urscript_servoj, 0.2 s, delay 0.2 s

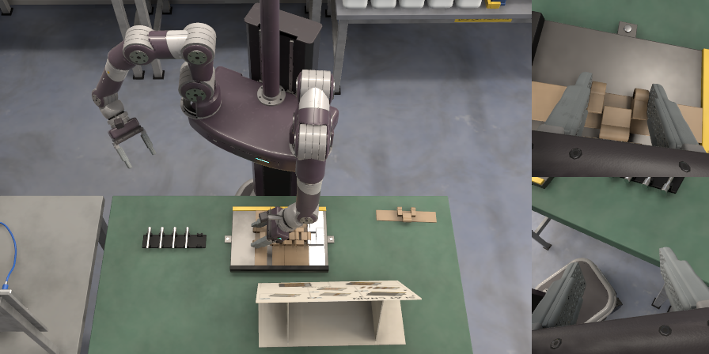R joints 65 -8 87 74 -138 -69 -157, 269 -307 116, 37 67 -64, 88 -48 0, 77. L joints 21 -1 84 92 89 42 6, 322 129 37, 28 -61 -74, -91 -42 0, 57. Torso joints 756. Base. Camera 1042 543 1775, -46 -24 -86, -43 90 -2
servoj([1.1325, -0.1412, 1.5152, 1.2896, -2.4109, -1.1994, -2.7357]) # right
rq_move(47) # right
servoj([0.3693, -0.0092, 1.4736, 1.6089, 1.5585, 0.7341, 0.1072]) # left
rq_move(101) # left
set_torso([0.756])
set_base([0.000, 0.000, 0.0000])

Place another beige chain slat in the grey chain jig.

servoj([0.4051, -0.0014, 1.4690, 1.6111, 1.5283, 0.7354, 0.0983]) # left
rq_move(133) # left
set_base([0.000, 0.000, -0.0006])
